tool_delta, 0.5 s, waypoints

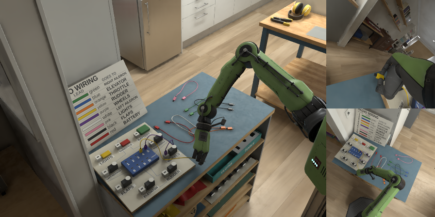R 110 1028 826, -22 96 -19, -12 -22 -97, 2, tips 17 34 106, 18 58 108, 6 44 64, -10 42 57. Base. Camera 1941, -3 66 75, 100 4 0

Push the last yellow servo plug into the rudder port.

R501498507500500500498t500503499i501496498m500500500r500500500
